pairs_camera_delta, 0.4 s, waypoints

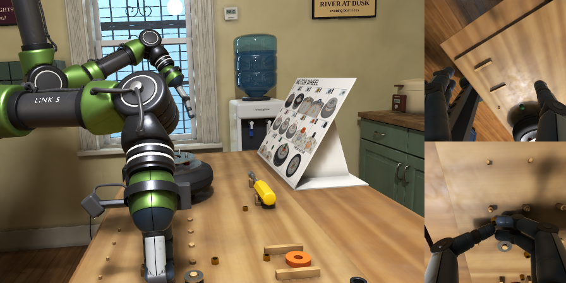R -67 184 453, 5 98 18, -14 -18 97, 0, tips 0 -8 129, 12 10 131, -12 6 130. L -133 -91 1156, 4 98 19, 87 5 -49, 126, tips 0 75 145, 12 -74 147, -12 -74 146. Base. Camera 284, -4 -98 -18

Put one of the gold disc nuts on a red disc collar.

R: position x=-26 y=-89 z=+116 rotation rx=-1.1 ry=-14.0 rz=-2.7 thumb thumb_x=+0 thumb_y=+3 thumb_z=-1 index index_x=+0 index_y=-2 index_z=-2 middle middle_x=+0 middle_y=-1 middle_z=+0 | L: position x=+0 y=+0 z=+0 thumb thumb_x=+0 thumb_y=+0 thumb_z=+0 index index_x=+0 index_y=+1 index_z=+0 middle middle_x=+0 middle_y=+0 middle_z=+0 | base forward=+0 left=+0 turn_left=+0.0
